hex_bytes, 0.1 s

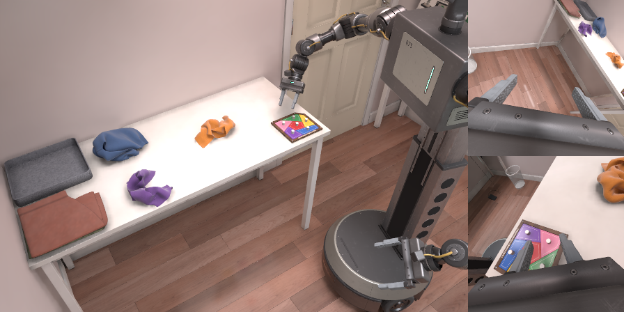R 220 1147 1572, -31 70 -64, -90 0 43, 53. L 393 1026 619, -75 61 24, 11 -23 97, 110. Base. Camera 1255, -2 68 73, 100 3 0

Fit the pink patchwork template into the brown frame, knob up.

8017FE7018037F87F4396800800800800800800000800800800
